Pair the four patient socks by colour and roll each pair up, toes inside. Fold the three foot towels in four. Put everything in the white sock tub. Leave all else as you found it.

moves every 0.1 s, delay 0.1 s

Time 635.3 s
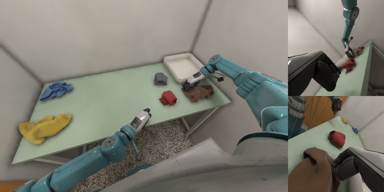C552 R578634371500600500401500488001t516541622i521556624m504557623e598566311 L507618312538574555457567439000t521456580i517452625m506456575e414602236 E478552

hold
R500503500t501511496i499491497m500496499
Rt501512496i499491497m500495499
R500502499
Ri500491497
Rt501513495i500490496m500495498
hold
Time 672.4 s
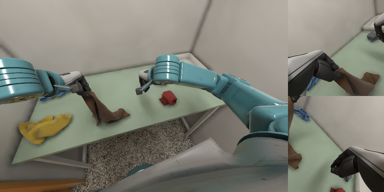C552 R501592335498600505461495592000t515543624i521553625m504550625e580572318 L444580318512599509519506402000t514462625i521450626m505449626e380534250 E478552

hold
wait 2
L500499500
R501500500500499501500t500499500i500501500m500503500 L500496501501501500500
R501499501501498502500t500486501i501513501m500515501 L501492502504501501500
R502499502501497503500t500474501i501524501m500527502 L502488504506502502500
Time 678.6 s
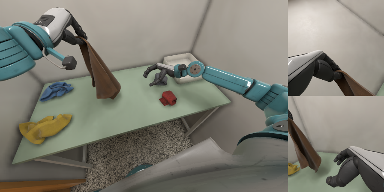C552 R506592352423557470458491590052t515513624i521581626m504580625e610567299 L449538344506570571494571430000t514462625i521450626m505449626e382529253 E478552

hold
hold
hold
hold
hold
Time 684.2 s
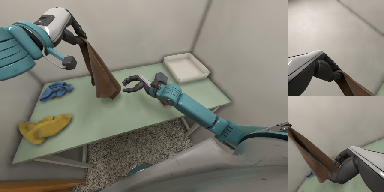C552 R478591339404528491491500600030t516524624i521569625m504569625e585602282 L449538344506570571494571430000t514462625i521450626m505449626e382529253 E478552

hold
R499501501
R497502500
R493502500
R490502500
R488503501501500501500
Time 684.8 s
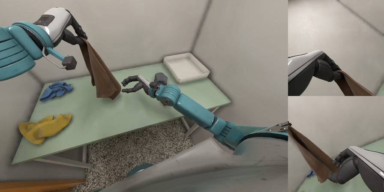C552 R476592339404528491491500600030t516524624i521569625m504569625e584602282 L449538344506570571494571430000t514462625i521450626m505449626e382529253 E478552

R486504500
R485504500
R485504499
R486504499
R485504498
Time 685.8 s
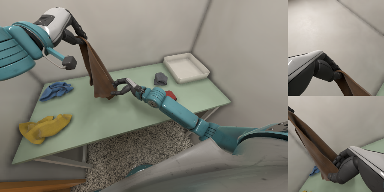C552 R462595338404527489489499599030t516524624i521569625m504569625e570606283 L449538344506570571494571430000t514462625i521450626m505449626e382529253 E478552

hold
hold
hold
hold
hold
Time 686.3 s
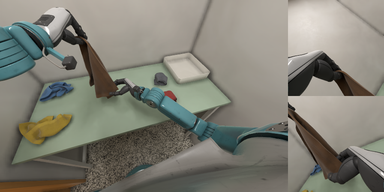C552 R461596337405527489488499599030t516524624i521569625m504569625e569606283 L449538344506570571494571430000t514462625i521450626m505449626e382529253 E478552

hold
hold
hold
Ri500499500m500499500
Rt499504500i500495500m500495500
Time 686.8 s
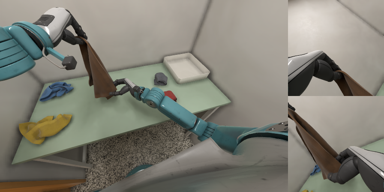C552 R461596337405527489488499599030t516524624i521569625m504569625e569606283 L449538344506570571494571430000t514462625i521450626m505449626e382529253 E478552

Ri500495500
Rt500504500i500495500m500495500
Rt500504500i500495500m500495500
Rt500504500i500495500m500495500
Rt500504500i500494500m500495500
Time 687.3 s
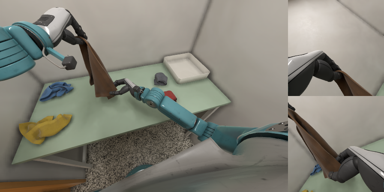C552 R461596337405527489488499599019t515529624i521563626m504563625e569606283 L449538344506570571494571430000t514462625i521450626m505449626e382529253 E478552

Rt500504500i500494500m500495500
Rt500504500i500494500m500495500
Rt500504500i500494500m500494500
Rt500504500i500494499m500494499
Rt500504500i500493499m500494500
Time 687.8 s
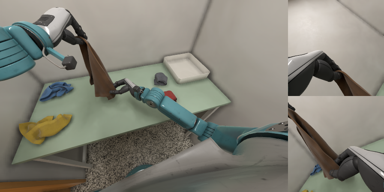C552 R461596337405527489488499599004t515535624i521554626m504555626e569606283 L449538344506570571494571430000t514462625i521450626m505449626e382529253 E478552

Rt500505500i500494499m500495500
Rt500506500m500495500
Rt500511497i499492497m500496498
Rt502525491i498484493m501491495
Rt504536483i496477488m502486492
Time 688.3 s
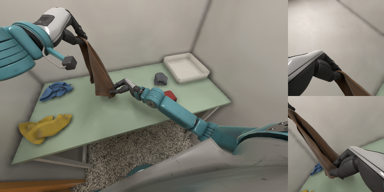C552 R461596337405527489488499599000t515535626i522550626m504550627e569606283 L449538344506570571494571430000t514462625i521450626m505449626e382529253 E478552

Rt505538482i498476488
hold
Rt504536483
hold
hold
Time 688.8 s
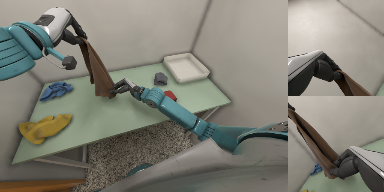C552 R461596337405527489488499599000t515536625i521550625m502548626e569606283 L449538344506570571494571430000t514462625i521450626m505449626e382529253 E478552

hold
hold
hold
hold
hold
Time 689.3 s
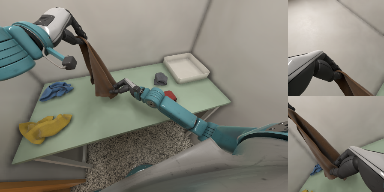C552 R461596337405527489488499599000t515536625i521550625m502548626e569606283 L449538344506570571494571430000t514462625i521450626m505449626e382529253 E478552

hold
hold
hold
hold
hold
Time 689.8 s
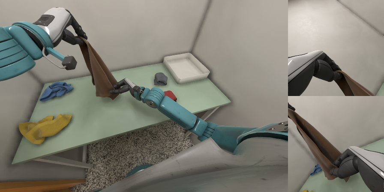C552 R461596337405527489488499599000t515536625i521550625m502548626e569606283 L449538344506570571494571430000t514462625i521450626m505449626e382529253 E478552

hold
hold
hold
hold
hold
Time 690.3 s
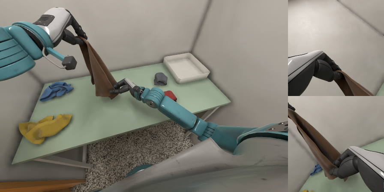C552 R461596337405527489488499599000t515536625i521550625m502548626e569606283 L449538344506570571494571430000t514462625i521450626m505449626e382529253 E478552

R504498501500500498500 L499501499499499500500
R508497502501499497500 L498502497498499500500t505467485i497521490m500511494
R513495503502498494500 L496504495496498501500t505464483i497523489
R517493503503498492500 L495505494495497501500t505464482i497523488m501512493
R520491503503498490500 L495506493495496501500t506464482m502511494
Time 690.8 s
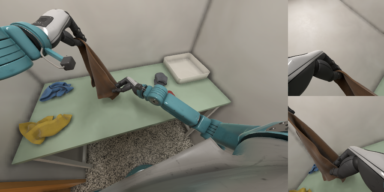C552 R465594338407534488486498599000t515536625i521550625m502548626e573604286 L447540343504573568495568427000t513461625i522450625m503450625e382529252 E478552

R521490504504497489500e523481520 L494508492494496501500
R521489504504497489500e523479521 L494508491494496500500i497523488
R521489504504497489500 L495508491494496500500
R519490503504498489500 L496509492494496500500
R518489502505498488500 L496509493494496500500
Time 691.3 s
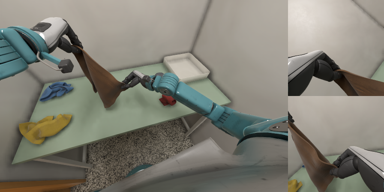C552 R476590340416552487481495598000t515536625i521550625m502548626e583595295 L444544338499580560500560420000t513460625i521450625m505450625e382527251 E478552

R516489501505498488500 L496509492493497499500
R515489501505498488500 L497509492493497499500
R513489501504499488500 L498510493494497499500
R513488500505499488500 L500511493494498498500
R512488500505498488500 L499511492494498498500
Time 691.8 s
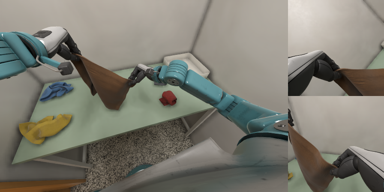C552 R485585341429570490477491597000t515536625i521549625m502548626e588586303 L443549334497586551505551414000t513460625i521450625m505450625e381526251 E478552

R512488500506498488500 L499511492494497498500
R511488500506499488500 L499511493494497498500e500498500
R511488499506499487500 L500512493494498498500e500499500
R510487498506499487500 L499512492493498498500e499500499
R509486498506498487500 L500513492493497497500e499502500
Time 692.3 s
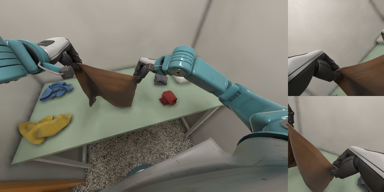C552 R492579340447585497472486595000t515536625i521549625m502548626e589578310 L442555329498591541511541409000t513460625i521450625m505450625e381526251 E478552

R509487498506498487500 L500513492493498497500e500502500
R508487498507498487500 L501513493493498498500e500501501
R507487498507499487500 L500513493493498498500
R506487498507499487500 L501513493494498497500
R505488497507499487500 L501514492494499497500
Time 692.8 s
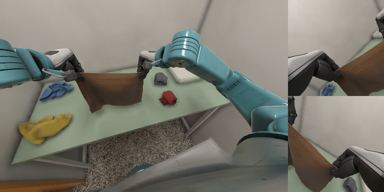C552 R497573340468595507466482592000t514536625i521549625m502548626e584570317 L443563325501596529516529406000t513460625i521450625m505450625e381527251 E478552

R504489497506499489500 L501512493494499498500
R502491497505499492500 L501509495495499498500
R502494498503499494500 L501506497
R501497499 L501504498499500499500
hold
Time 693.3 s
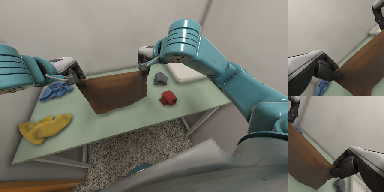C552 R499568339484597515462479590000t514536625i521549625m502548626e579564322 L443568322505597522518521404000t513460625i521450625m505450626e381529251 E478552

hold
hold
hold
hold
hold
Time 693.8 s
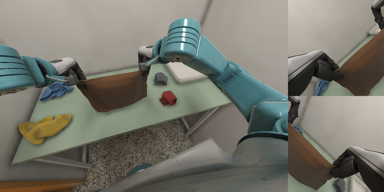C552 R499568339484597515462479590000t514536625i521549625m502548626e578564322 L443568322505597522518521404000t513460625i521450625m505450626e381530251 E478552

hold
hold
hold
hold
hold
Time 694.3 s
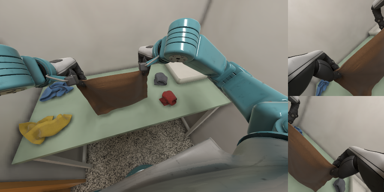C552 R499568339484597515462480590000t514536625i521549625m502548626e578564322 L443568322505597522518521404000t513460625i521450625m505450626e381530251 E478552

hold
hold
hold
hold
hold
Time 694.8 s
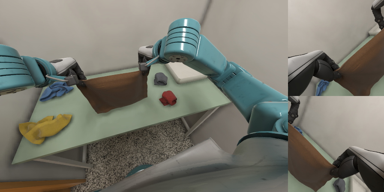C552 R499568339484597515462479590000t514536625i521549625m502548626e578564322 L443568322505597522518521404000t513460625i521450625m505450626e381530251 E478552

hold
hold
hold
hold
hold
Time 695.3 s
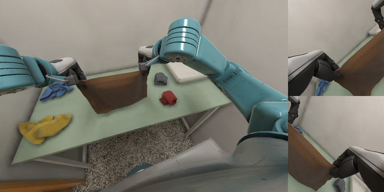C552 R499568339484597515462479590000t514536625i521549625m502548626e578564322 L443568322505597522518521404000t513460625i521450625m505450626e381530251 E478552

hold
hold
hold
hold
hold
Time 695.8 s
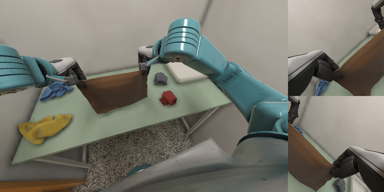C552 R499568339484597515462479590000t514536625i521549625m502548626e578564322 L443568322505597522518521404000t513460625i521450625m505450626e381530251 E478552

hold
hold
R500502498499500499500e501495501 L500502498498500500500
R501506495497500497500e502492502 L501505496495500500500
R502510493494500496500e503490503 L502509494493499499500
R502513493492501496500e503490503 L503513493491499499500
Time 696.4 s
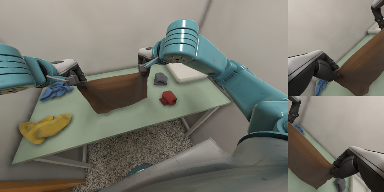C552 R499570337486598512461483591000t514536625i521549625m502548626e579563323 L444570320505598518518516403000t513460625i521450625m505450626e381530251 E478552

R502514494491501496500e503491502 L503515494490500499500
R502515495492500496500e501496500 L502515496491500499500
R501515497493500496500e500501500 L501515498492500499500
R500515500494500497500 L500515500493500499500
R498514505495500498500 L499514505494500499500
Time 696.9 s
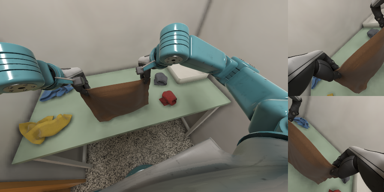C552 R500578334493600499461499592000t514537625i521549625m502548626e580560323 L445577318507600502519501402000t513460625i521450625m505450626e383531254 E478552

R497513509495500498500 L497513509496500499500
R496512513496500498500 L496512513497500499500
R495512516497500499500 L495512516497500500500
R495512516 L495512516498500500500
R496512515 L495512515499500500500
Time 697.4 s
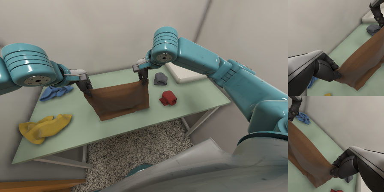C552 R499584340496600491462507592000t514537625i521549625m502548626e579562323 L443584323508600495519493402000t513460625i521450625m505450626e385534257 E478552

R496512514500500500500 L495512514e503503504
R496512513 L496512513
R497512513 L497512513501500500500
R497512513501500500500 L496513512
R496513513 L495513512501500500500
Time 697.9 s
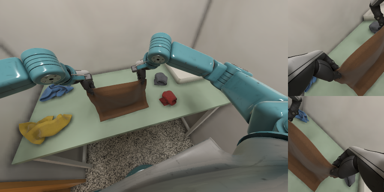C552 R497591347496600491462507592000t514537625i521549625m502548626e578564322 L441591330508600495519493402000t513460625i521450625m505450626e387537259 E478552

R496513512502500501500 L496513512501500500500
R496512512e498509497 L497512513502500500500
R497512512502500501500 L496512512
R497513512 L495512512502500501500
R496513512502500501500 L496513512503500501500
